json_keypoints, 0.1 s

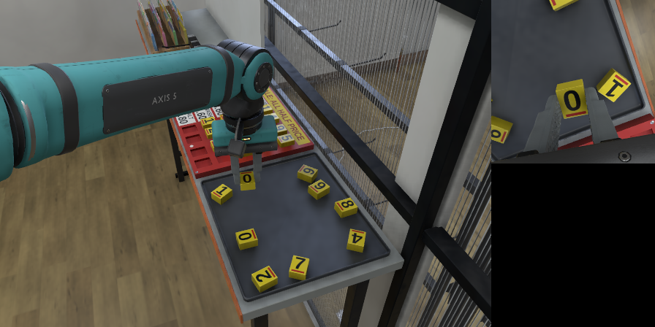R 424 485 69, 0 -1 -100, -99 -11 0, 27. Camera 449 -105 606, -3 76 -65, 100 1 -4
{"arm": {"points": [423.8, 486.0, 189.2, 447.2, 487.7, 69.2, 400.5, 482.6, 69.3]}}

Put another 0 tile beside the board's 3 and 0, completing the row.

{"arm": {"points": [414.6, 509.2, 188.8, 423.0, 513.2, 68.7, 404.9, 504.5, 68.9]}}
